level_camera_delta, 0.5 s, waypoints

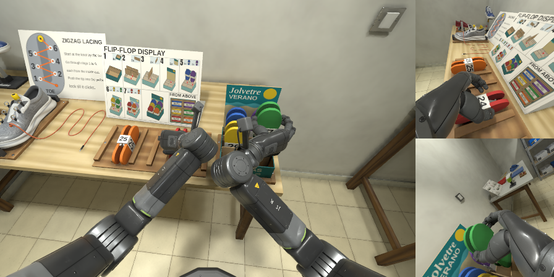R 176 383 413, 11 20 97, 99 -2 -11, 64, tips 14 7 124, 24 85 125, 6 87 125, -10 43 56, -22 41 51. L -107 522 473, 8 75 66, 99 0 -11, 48, tips 15 -15 125, 24 -78 125, 6 -78 125, -10 -40 66, -21 -39 59. Base. Head 0 48. Camera 1464, 0 75 67, 100 0 0

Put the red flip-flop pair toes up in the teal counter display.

R500565499502500502485t502517499i499494500m500491499r500499500l501499501 L500516499500500500472t500491499i500505500m500507499r500500499l499500499 B500500500
